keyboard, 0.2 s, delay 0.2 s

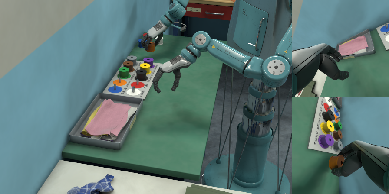R 40 837 1994, -24 91 33, -80 0 -60, 42, tips 15 16 124, 21 74 126, 4 72 125. L 92 770 1426, -12 99 -5, 93 13 33, 50, tips 15 -15 124, 21 -79 125, 4 -79 125. Base. Camera 917, 1 49 87, 100 -2 0

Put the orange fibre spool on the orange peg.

R> a15 r1 s29 x15
